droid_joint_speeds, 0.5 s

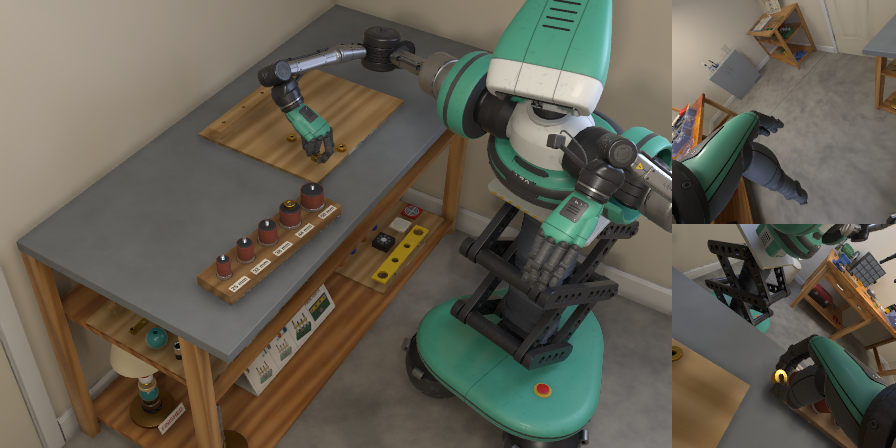R joints -43 80 69 100 123 -106 -96, 360 -445 113, 1 -2 -100, -26 96 -2, 17, tips 15 30 124, 23 63 125, 6 62 125, -10 43 55, -22 42 51. L joints 129 74 -69 125 91 -98 50, 441 250 308, 0 0 -100, -100 0 0, 96, tips 15 12 123, 21 -106 124, 4 -106 125, -13 -107 122, -28 -104 102. Torso joints 133. Base. Camera 1440 750 1337, -52 -54 -67, -73 69 1

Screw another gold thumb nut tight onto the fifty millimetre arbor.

[-0.05, 0.59, -0.16, -0.19, 0.21, 0.14, -0.22, 0.97, 0.000, 0.000, 0.000, 0.000, 0.000, 0.000, 0.000, 0.000, 0.000, 0.000, 0.000, 0.000, 0.000, 0.000, 0.000, 0.00, 0.00, 0.00, 0.00, 0.00, 0.00, 0.00, 0.00, 0.000, 0.000, 0.000, 0.000, 0.000, 0.000, 0.000, 0.000, 0.000, 0.000, 0.000, 0.000, 0.000, 0.000, 0.000, 0.000, 0.000, 0.000, 0.000]
